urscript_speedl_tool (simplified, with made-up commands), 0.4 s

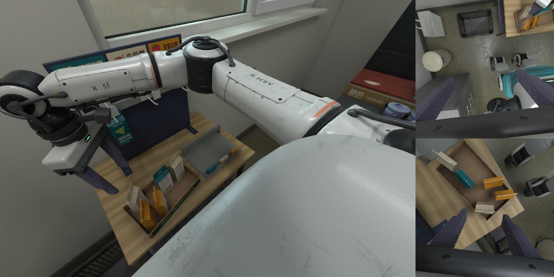R -251 389 222, 14 99 1, 2 0 -100, 72. L -324 -6 -130, 0 100 0, 72 0 69, 128. Base. Head -44 47. Camera 620, 0 73 69, 100 0 0

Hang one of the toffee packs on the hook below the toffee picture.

right: speedl(in_tool([-0.015, 0.003, 0.102, 0.03, -0.02, -0.18]), a=5)
right: rq_move(111)
left: speedl(in_tool([0.000, 0.000, 0.000, 0.00, 0.00, 0.00]), a=5)
left: rq_move(0)
set_base([0.000, 0.000, 0.000])
set_head([0.00, 0.00])
